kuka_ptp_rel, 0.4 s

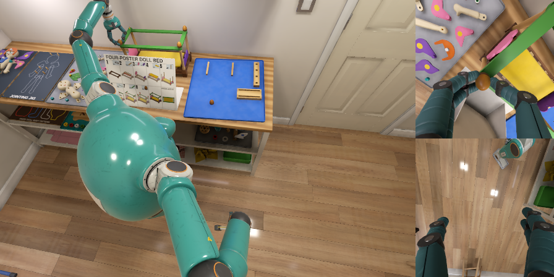R joints 65 134 -113 144 69 -36 -22, 112 -456 64, 1 1 -100, 64 77 1, 126, tips 0 -75 146, 12 74 147, -12 74 147. L joints 58 98 -50 43 -79 94 -46, 336 749 245, 0 0 -100, 99 -15 0, 15, tips 0 16 144, 12 -17 146, -12 -16 146. Torso joints 472. Base. Camera -9 -498 1024, 30 41 -86, 74 -67 -5

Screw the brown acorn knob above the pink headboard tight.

L: PTP_REL {A1 -0.93, A2 0.20, A3 0.94, A4 0.54, A5 0.20, A6 -0.08, A7 -24.60}
L: GRIP(0.1)
